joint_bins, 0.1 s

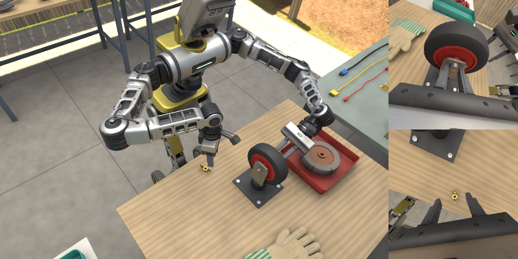R joints 98 50 -89 120 -88 89 32, 395 -166 104, 12 4 -99, 61 -79 4, 58. L joints 80 25 -71 68 -58 67 -50, 545 -9 149, -5 -83 -56, -99 -3 13, 23. Torso joints 370. Base. Camera 777 -563 918, -50 40 -77, 59 81 3

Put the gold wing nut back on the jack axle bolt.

123 129 125 127 128 128 119 134 128 128 128 128 128 128 128 0 128 128 128 128
